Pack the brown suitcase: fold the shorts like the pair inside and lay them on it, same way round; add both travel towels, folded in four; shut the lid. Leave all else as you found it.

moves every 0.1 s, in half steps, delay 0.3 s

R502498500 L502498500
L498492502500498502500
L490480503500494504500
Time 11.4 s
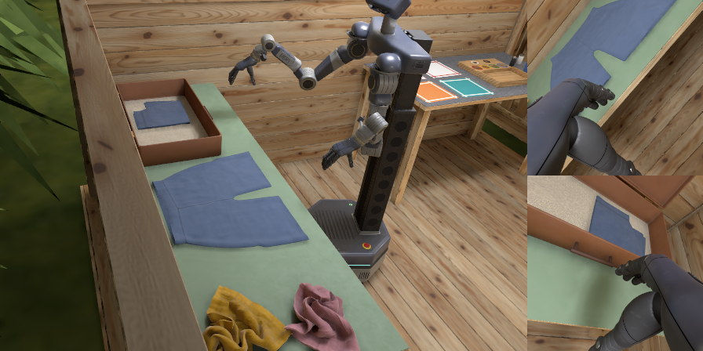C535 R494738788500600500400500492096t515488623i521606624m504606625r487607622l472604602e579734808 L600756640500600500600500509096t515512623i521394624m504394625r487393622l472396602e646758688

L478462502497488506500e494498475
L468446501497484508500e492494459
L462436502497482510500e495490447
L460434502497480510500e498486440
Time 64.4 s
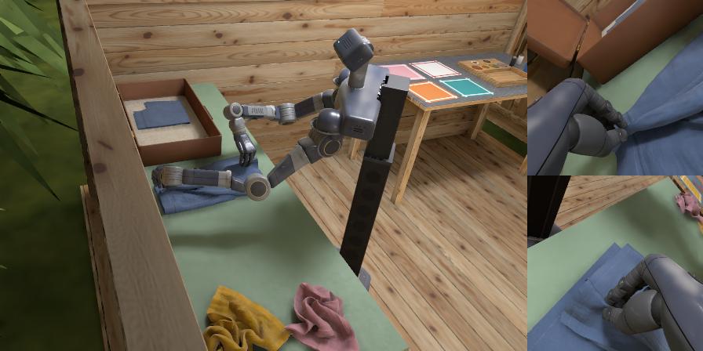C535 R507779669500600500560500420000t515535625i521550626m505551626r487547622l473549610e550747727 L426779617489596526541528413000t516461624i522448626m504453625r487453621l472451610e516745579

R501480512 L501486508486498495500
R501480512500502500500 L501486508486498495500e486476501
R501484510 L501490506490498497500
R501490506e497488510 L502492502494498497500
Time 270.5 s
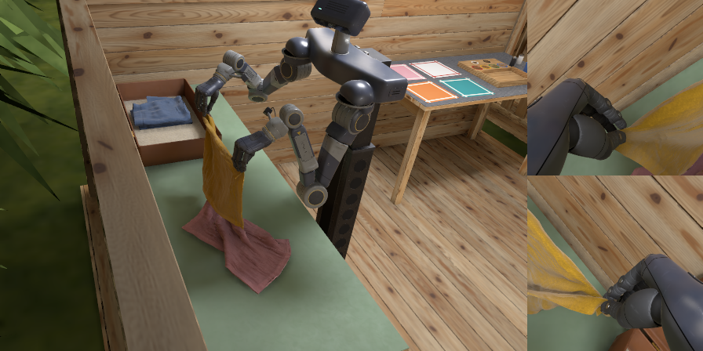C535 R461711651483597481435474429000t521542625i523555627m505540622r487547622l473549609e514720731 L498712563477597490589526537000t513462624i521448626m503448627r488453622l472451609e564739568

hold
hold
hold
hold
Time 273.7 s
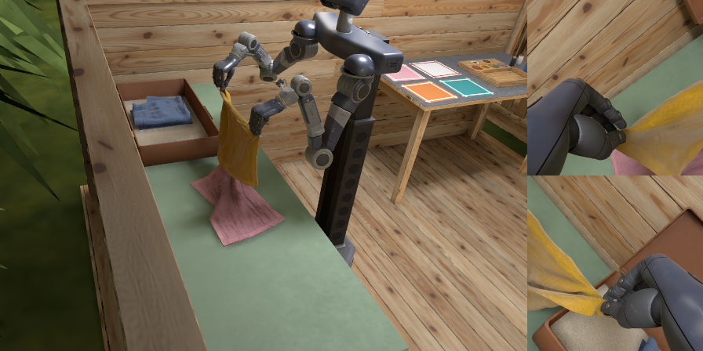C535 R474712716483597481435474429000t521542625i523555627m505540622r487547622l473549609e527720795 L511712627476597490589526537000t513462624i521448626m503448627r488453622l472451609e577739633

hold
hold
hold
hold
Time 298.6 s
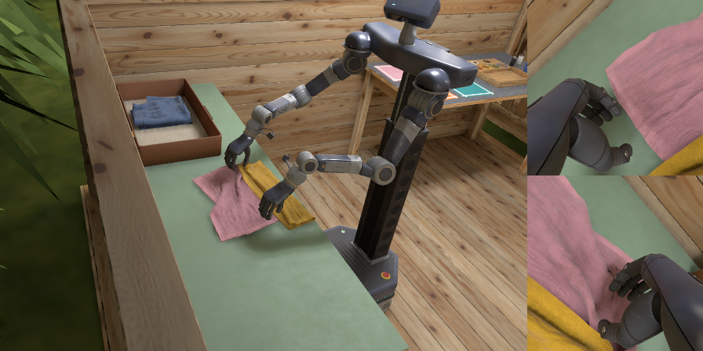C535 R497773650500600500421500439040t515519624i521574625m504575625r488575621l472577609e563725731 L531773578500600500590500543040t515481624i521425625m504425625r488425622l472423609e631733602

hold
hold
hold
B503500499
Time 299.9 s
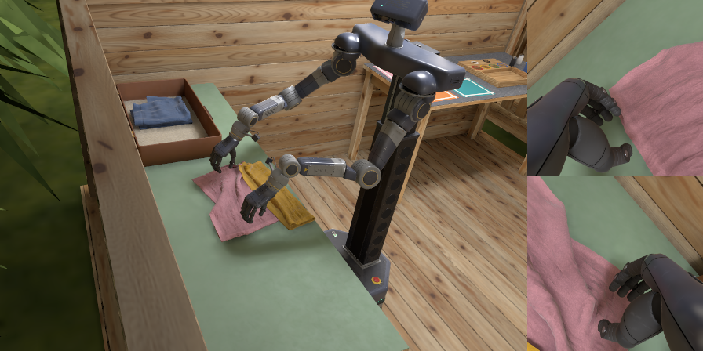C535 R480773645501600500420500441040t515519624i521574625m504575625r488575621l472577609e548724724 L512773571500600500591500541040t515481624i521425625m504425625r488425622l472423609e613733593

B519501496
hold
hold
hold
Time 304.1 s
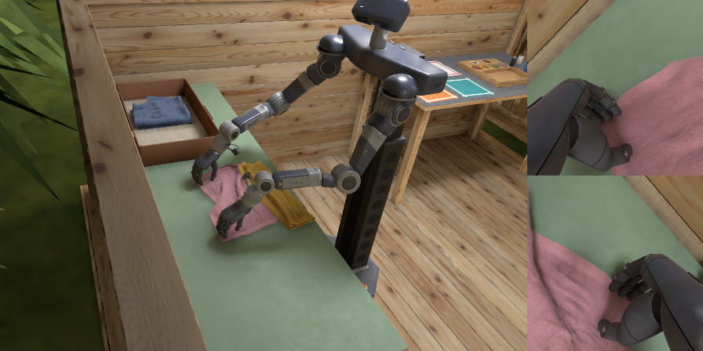C535 R464788641500600499418500443040t515519624i522574625m504574625r488575621l472577609e537728715 L493788566500600500592500539040t515481624i521426625m504425625r488425622l472423609e596734586

R496504500502502500500t500501500 L499500494500498500500
R490504497502504500500 L495500487
R488504495500506500500 L494500483500498500500
R486504497500506500500i499501501 L492500483
R486504497500506500500 L492502483500498502500
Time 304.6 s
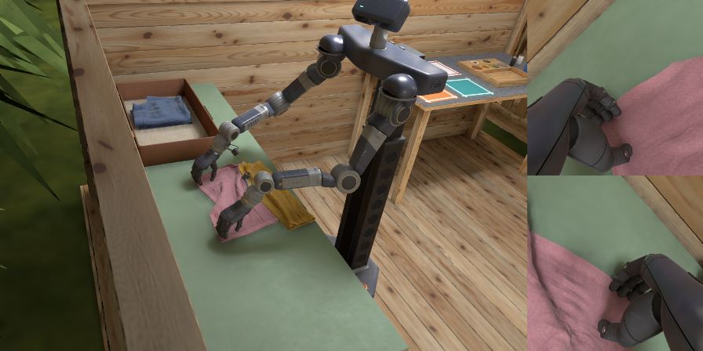C535 R463788641500600500417500444040t515519624i521574625m504573625r488575621l472577609e537728715 L493788565500600500592500539040t515481624i521426625m504425625r488425622l472423609e595734586

R486504497500506500500 L494502483
R486504497500506500500m500502501 L496500483500496500500
R486504495502506500500 L494502483m500500501
R484504494502506500500 L491502485500498500500
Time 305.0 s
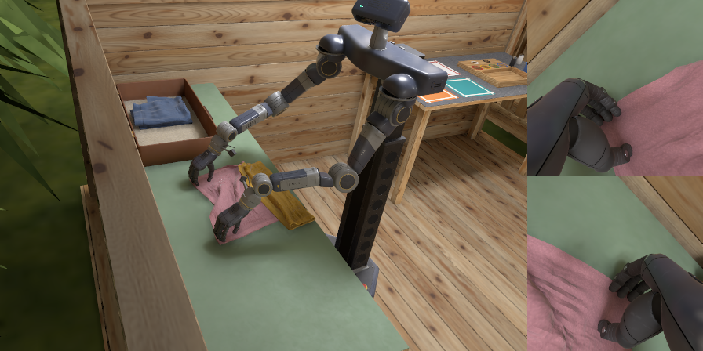C535 R460788640500600500415500448040t515519624i521574625m504573625r488575621l472577609e534726712 L491788561500600500591501540040t515481624i521426625m504426625r488425622l472423609e593732585

R486504495500506500500t500502500m500503500 L493502485500498500500
R486506497i501502500 L494502483500498500500
R486506497500504500500 L494502483500498500500t499499501i500499501
R486506497500506498500t500502501 L494502483500498500500
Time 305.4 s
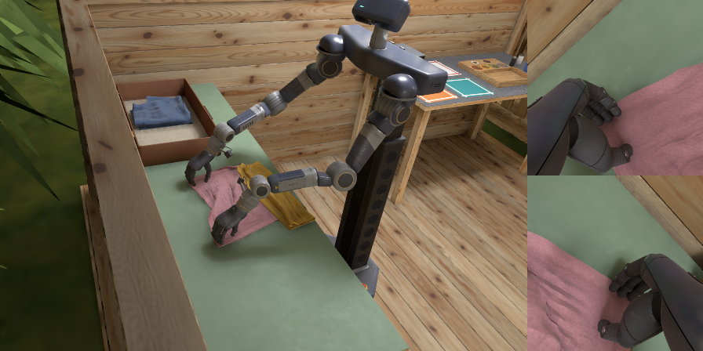C535 R456788639500600500413500451040t515519624i521574625m504574625r488575621l472577609e532725709 L489788558500600500590500543039t515481624i521426625m504427625r488425622l472423609e590730583

R486506497500506498500 L494502483500498500500m500498500
R486506495502506500500 L494502483500498500500t499499500i500498500
R486506497502506500500 L495502485500498500500
R492506497 L497502492500498500500
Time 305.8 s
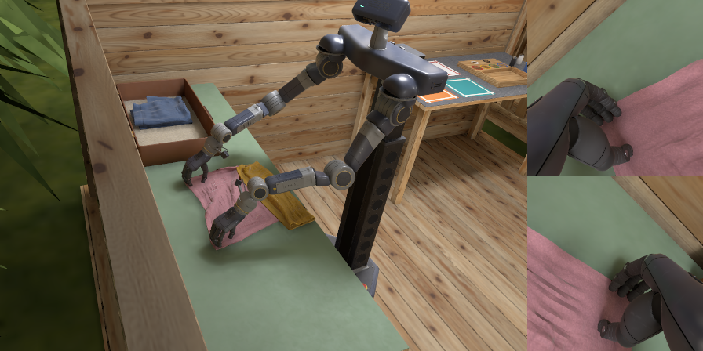C535 R453788638500600500411500454041t515519625i521574625m504575625r488575621l472577609e530723706 L488788555500600500590500544039t515481625i521426626m504427626r488425622l472423609e588728582

Rt500503499 Lt499499499
Ri499502501
Rm500501501
hold
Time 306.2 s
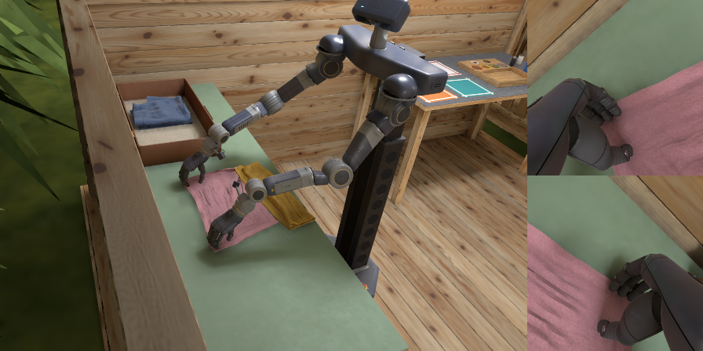C535 R451788637500600501410501457040t515519625i521574625m504575625r488575621l472577609e529722703 L486788552500600500589500545040t515481625i521426626m504425625r488425622l472423609e586726582

hold
R502506502 Lt500499500
R499506508500500500500i500501500 L499502506i501499500
R496506516t500500499 L497502514i501499499m499499500
R494506520 L496502520
R492506521t499499500i501501499 L496502520
R492506523 L496502520t501500500
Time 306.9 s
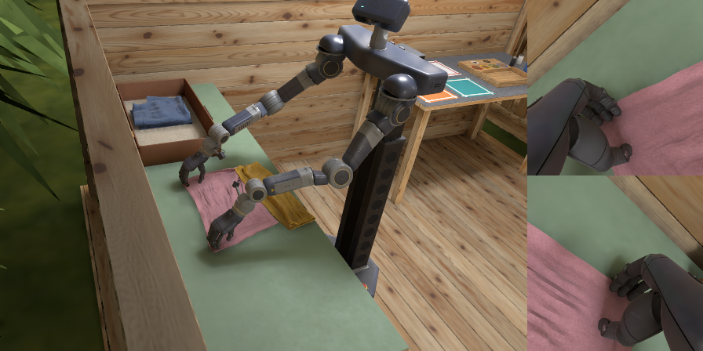C535 R451788637500600500410500456039t515521624i521575626m504575625r488575621l472577609e529722704 L486788552499600500589500545040t515480624i521425626m504425625r488425622l472423609e586726582

R494506523t499499501 L496502522
R494506522500500500500m499500500 L496502522500500498500t501501500i499501501m501500501
R494506522t499498500 L496502520
R494506522i499499500 L496502520t501501500
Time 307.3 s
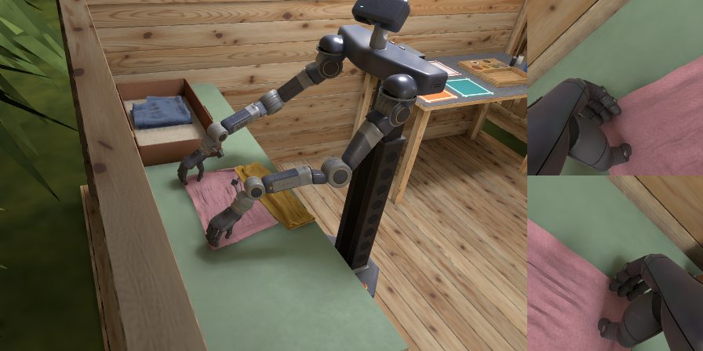C535 R449788641499600500410500456040t516520624i522575625m504575625r488575621l472577609e529722706 L485788556499600500589501545040t514480624i522425625m503425625r488425622l472423609e585726583

R494506522t498498500 L496504520t501501500m500501500
R496506516i499499501 L499504514
hold
Rt497499501m500501501
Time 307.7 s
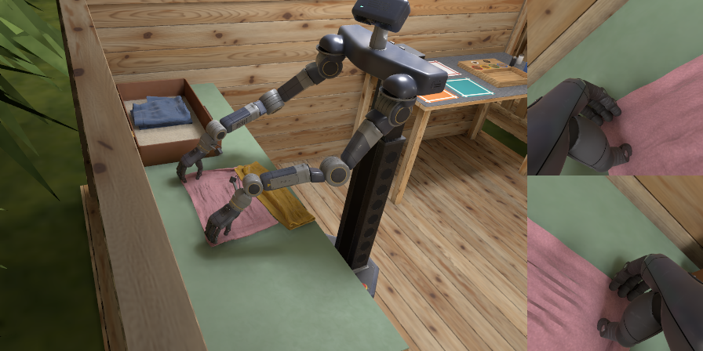C535 R447788644499600500410499456040t516520624i521575625m504574625r488575621l472577609e529722707 L483788560500600500589500545040t515480624i521425626m504425626r488425622l472423609e584726584

L504504504m501500500
Rt497497500i500502500m500503501r500502500l500502500 L504502504t501502501i500498500m501498500r500498500l500498500
R501498506 L504494504t501503501m501497500
R501488506i501503500m501504501 L504484504m500497500
R504474504t498497500m501503500 L503472506t500502500
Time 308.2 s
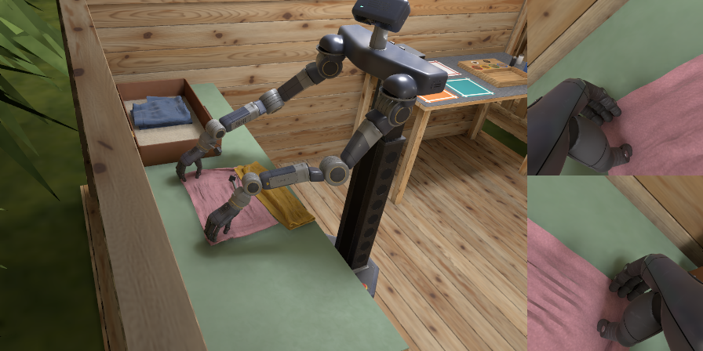C535 R446788646499600500410499456040t516519625i521574626m503574625r488575621l472577609e529722708 L483788561500600500589500545040t515481624i521426626m504426625r488425622l472423609e583726585

R508464503498500498500t501500500i500501500 L507462509t500500499m499500500
R514462503i500499500m500499499 L513462513
R518466504 L515466515500502500500t499499500
R526472501t501501500 L518472522
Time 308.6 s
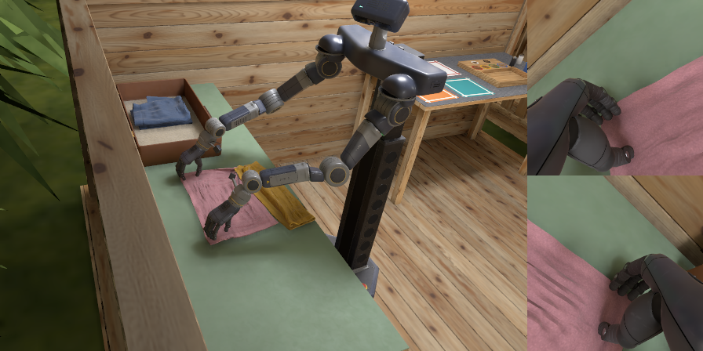C535 R446785647500600500410500457046t513516624i521577626m504578626r488577621l472579609e529722709 L483785562500600500589500545045t516484625i521424626m505423625r488423622l472422609e584726585

R532476501 L524476526
R538480500 L531480533500502500500
R544482500 L533482537
R540488500e515510515 L529488533
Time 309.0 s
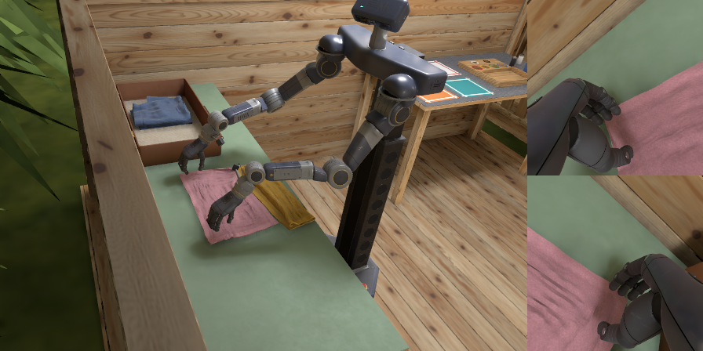C535 R450778647500600499410500456045t514517624i521576626m504577625r488577621l472579609e531723713 L486778565500600500590500544044t515483625i521424626m504423625r488423622l472422609e588729585

R530492501 L522494524
R516496500 L513498513
hold
hold
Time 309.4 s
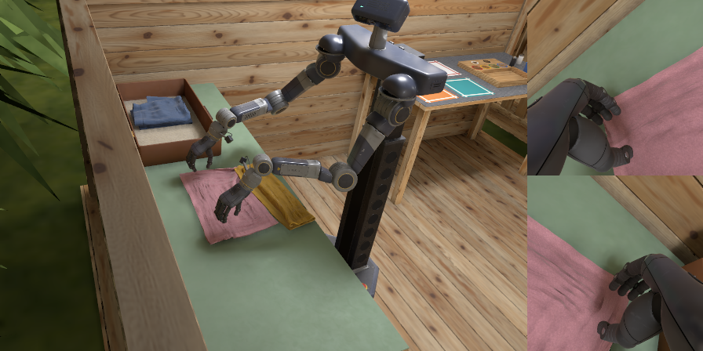C535 R458774647500600499410500456045t515517624i521576626m504577625r488577621l472579609e535727717 L492774573500600500590500544044t515483625i521424626m504423625r488423622l472422609e594734588

hold
R512500505500502500500 L510500503
R523502510 L518502506500502500500
R533508515 L527508507
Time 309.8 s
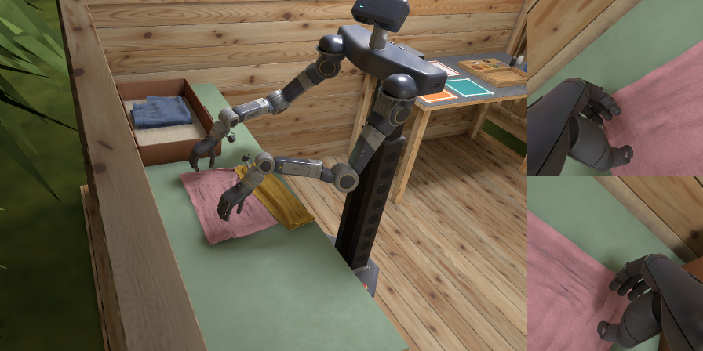C535 R460774647501600500410500456045t515517624i521576626m504577625r488577621l472579609e536727717 L493774574500600500590500544044t515483625i521424626m504423625r488423622l472422609e595735589

R538512520502502502500 L533514509502502500500
R536516518 L531518509502504500500
R531518513500502500500 L527520507
R523522510500504500500 L520524506500502500500
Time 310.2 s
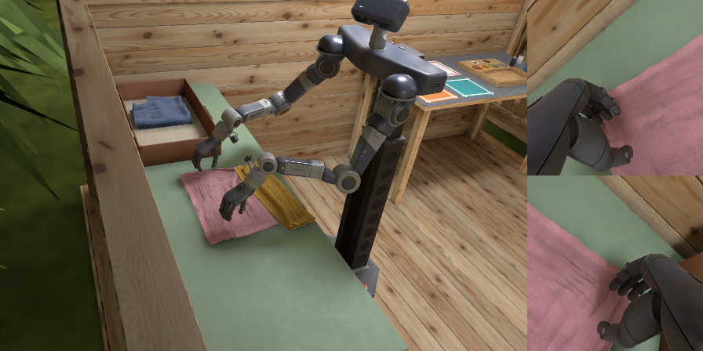C535 R464775649501600499410500457044t515517624i521576626m504577625r488577621l472579609e540730719 L496775576500600500590500543044t515483625i521424626m504423625r488423622l472422609e598737590

R517526508 L514526503500502500500
R512528503 L510528501
R506530503 L506532501
R504526502 L504526500
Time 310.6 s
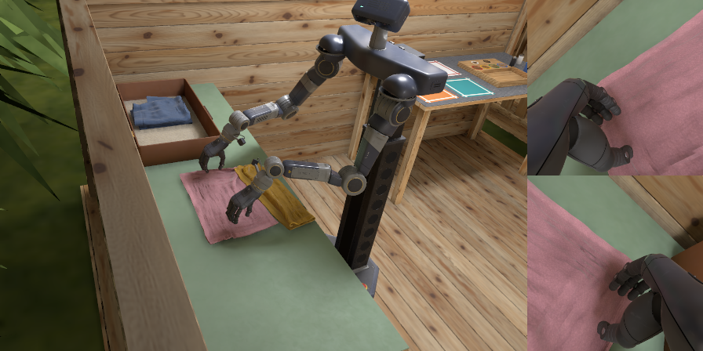C535 R471780652500600500409500459044t515517624i521576626m504577625r488577621l472579609e548735721 L502780577500600501591500541044t515483625i521424626m504423625r488423622l472422609e604740592

R502518500 L502518502
R502510500 L502510500
L502502500
hold
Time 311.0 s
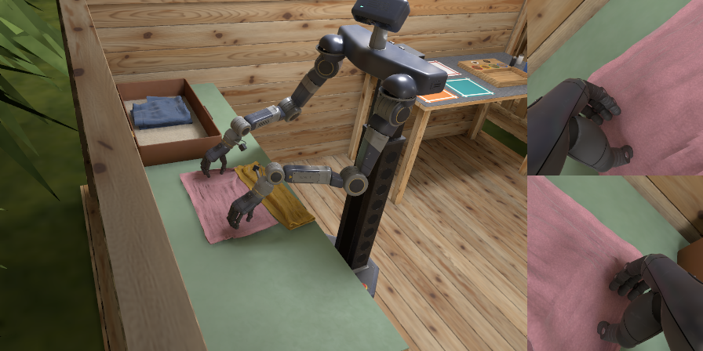C535 R472786653500600500408500460044t515517624i521576626m504577625r488577621l472579609e551736720 L503786577500600501592499540044t515483625i521424626m504423625r488423622l472422609e605741593

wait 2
R502502500i500500499 L502500500
R502504500 L502502500
R502506500 L502502500
R502508500i499500500 L502502500
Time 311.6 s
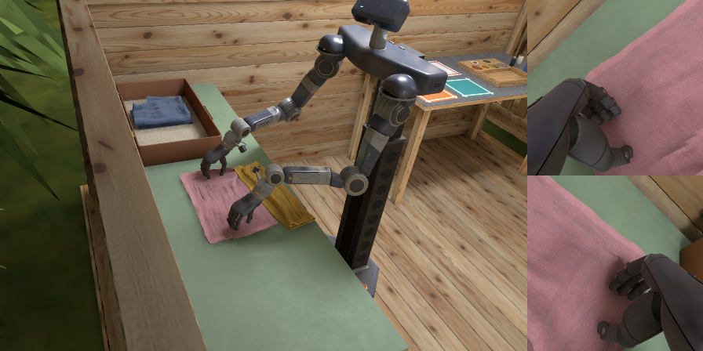C535 R472787653500600500408500460044t515517624i521576625m504577625r488577621l472579609e551736720 L503787578500600501592500540044t515483625i521424626m504423625r488423622l472422609e606741593

L502504500
hold
Rt501501500 L502504500
Rt501502500i500501501 Lm500501500
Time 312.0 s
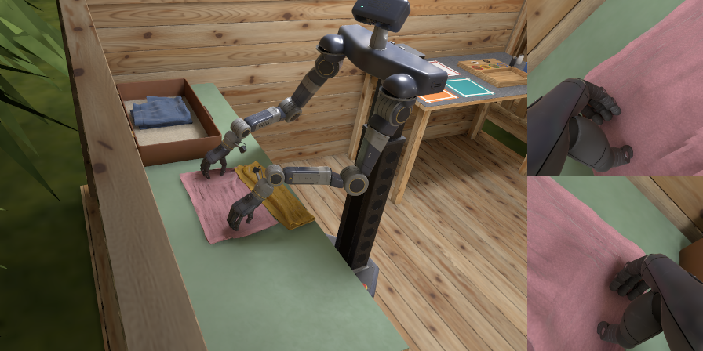C535 R472788653499600500408499460045t515516624i521576625m504576625r488577621l472579609e551736720 L503788578500600501592500540044t515483625i521424626m504423625r488423622l472422609e605740593

R504506500 L502504500
hold
Ri501501500m499500501 Li501500500
Lt501500499m501500500
Rt501505500i501496500m500496500r500496500l500495500 Lt500495500i500505500m500505500r500505500l500503500
Ri500495500m500495500r500495500l500494500 L502504500l500504500
Rt500505500i500495500m500495500l500494500 Li500506500m500505500r500505500l500504500
Rt500505500i500494500m500495500r500496500l500494500 Lt500495500i500506500m500505500r500506500l500504500
Rt500505500i500494500m500495500r500496500l500495500 Lt500495500i500506500m500505500r500506500l500504500
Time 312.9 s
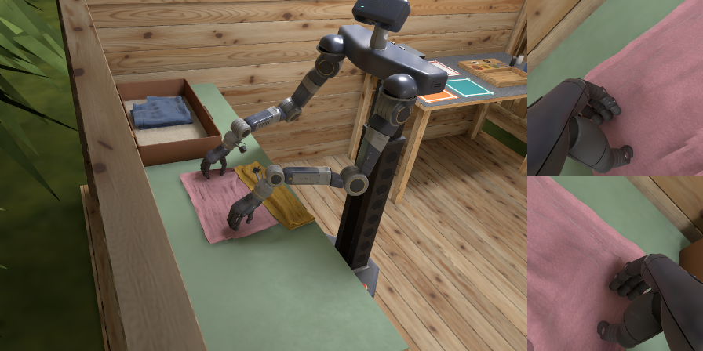C535 R472788653499600500409499460043t515517624i521576625m504576625r488576621l472578609e551736720 L503788577500600500591500540042t515482624i521425626m504424625r488424622l472422609e605740593

Rt500505500i500494500m500495500r500496500l500495500 L502506500t500494500i500506500m500505500r500506500l500505500
Rt500506500i500494500m500495500r500496500l500495500 Lt500494500i500506500m500505500r500506500l500505500
Rt500506500i500494500m500495500r500496500l500495500 Lt500494500i500507500m500505500r500506500l500505500
Rt500507500i500494500m500495500r500496500l501495500 Lt500493499i500507499m500505500r500506500l500506500
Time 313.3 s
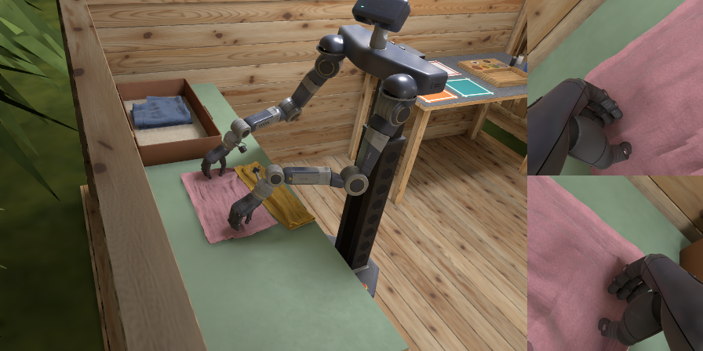C535 R472788653499600500409499460033t515521625i521569626m504569625r488570621l472570609e551736720 L503788578500600501592500540031t515477625i521432626m504431625r488432622l472428609e605740593

Rt500507500i500493500m500495500r500496500l501495500 L504504500t500493499i500507499m500505500r500506500l500506500
Rt500507499i500493499m500495500r500496500l500495500 Lt500494500i500506500m500505500r500506500l500506500
R504506502t500508499i500493499m500495500r500496500l500495500 Lt500495500i500505500m500505500r500506500l500506500
Rt500507499i500493499m500495500r500496500l500495500 Lt500495500i500506500m500505500r500506500l500506500
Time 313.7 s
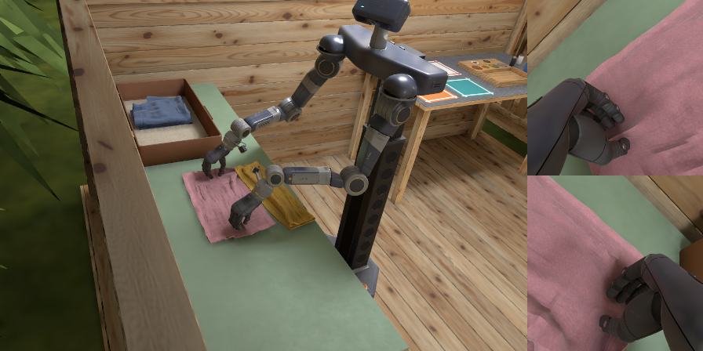C535 R472788653499600500408499460021t515527625i521562626m504563625r488564621l472563609e551736720 L503788578500600501592500540016t515470625i521440625m504438625r488441622l472435609e605740593

Rt500506500m500495500r500496500l500495500 L504506500t500493500i500507500m500506500r500506499l500506500
Rt500505500i500495500m500495500r500496500l500495500 Lt501493500i500507499m500506500r500506499l501506500
Rt500506500i500495500m500495500r500496500l500495500 Li500508498m500506499l501506500
Rt500507499i500494499m500495500r500495500l500495500 Lt501496498m500507499l500505500
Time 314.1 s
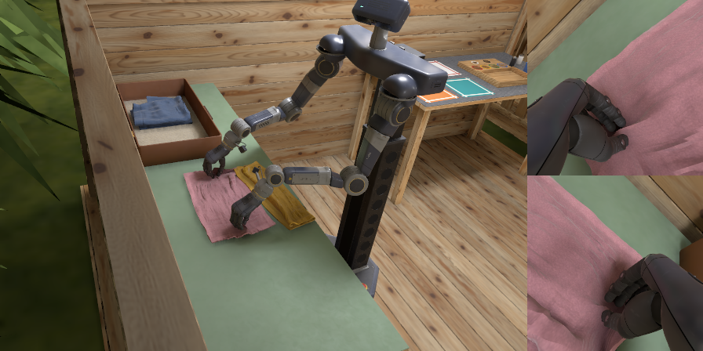C535 R472788653499600500408499460009t515533625i521556625m504558625r488560621l472557609e551737720 L503788577500600501592500540009t514467625i521444626m504442626r488447622l472442610e605740593

R502508500t500508499i500494498m500494500r500495500 L502504500m500507499
Rt500505499i499497499m500499500r500494500 Lt500492498i499503499m500501499
Rt502523492i498488495m501495497r500494500 Lt502474492i498511496m501503497
R502506502t505540480i497479490m501490494 L504506500t505458481i497520491m501508495
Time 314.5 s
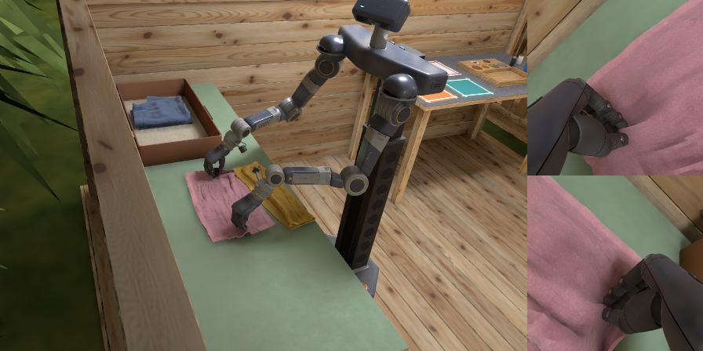C535 R472787653499600500408499460002t515535625i522552626m504552626r488555621l472551609e551736720 L503788577500600500592500540002t515466626i522448626m504448626r488453621l472449610e605740593

Rt508549470i496473485m502486492 L502504500t508450470i496527486m501512493
Lt508450470
Rt508539474m504487492 Li496527485
R502506502m504486492 Li496528485m500513493
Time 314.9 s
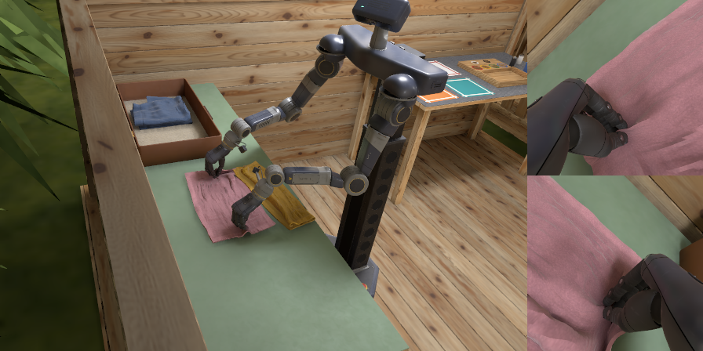C535 R472788653500600500409500460000t514543624i521547625m502551626r488547622l472549609e551736720 L503788578500600501592500540000t515464626i521449626m504449625r488453621l472451610e605740593

hold
Lt507451469
hold
L502506500
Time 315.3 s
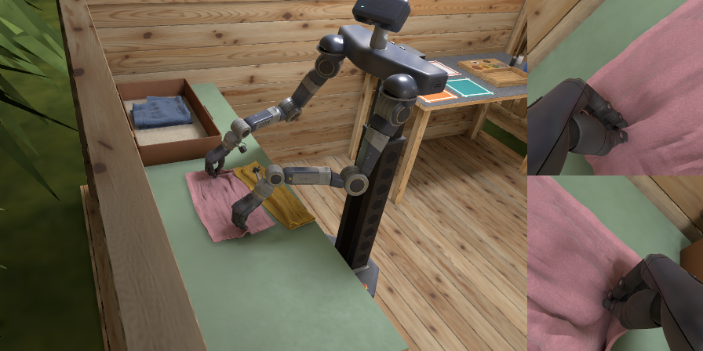C535 R472788653499600500409499460000t513548622i522546624m501551626r488547622l472549609e551736720 L503788577500600501592500540000t515462625i522448626m505449625r488453621l472451610e605740593

R502508500
L502504500
hold
hold
hold
R502506500
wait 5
R504500500 L502498500
R504490500 L504488500
R506478503 L506476503
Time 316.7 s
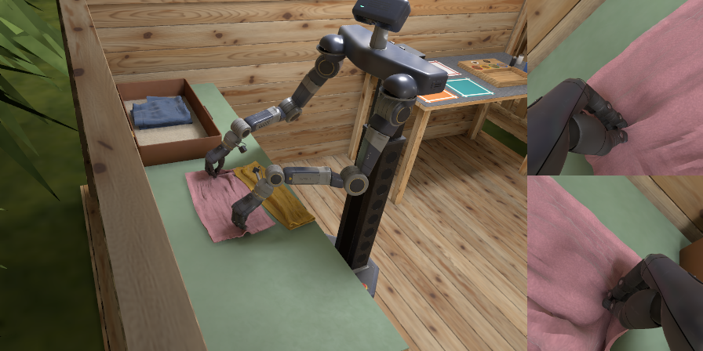C535 R472788653499600500408499460000t514548622i522547624m502551626r488547622l472549609e551737720 L503788578500600501592500540000t515462625i522448626m506449625r488453621l472451610e605740593

R508464505 L510464503
R512460505 L512460503498500500500
R512462503 L514460503
R512464503500500498500 L514462505
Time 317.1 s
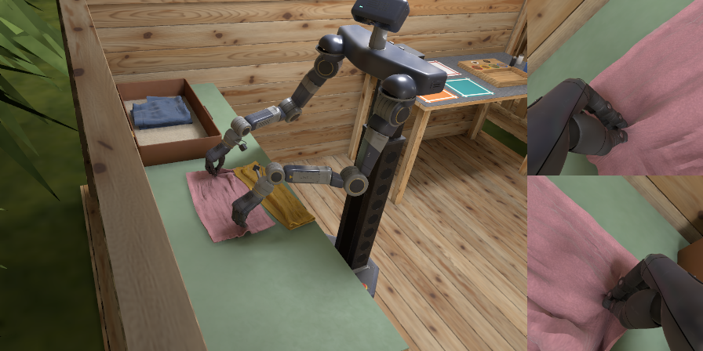C535 R472785653500600500408500460000t514548622i522547624m503552626r488547622l472549609e552737720 L503785578500600501592499540000t515462625i522448626m506449625r488453621l472451610e606741593

R512464505 L512464503
R514466505 L514466503
R516466506500498500500 L518466506
R517464508e497496510 L519466508500498500500
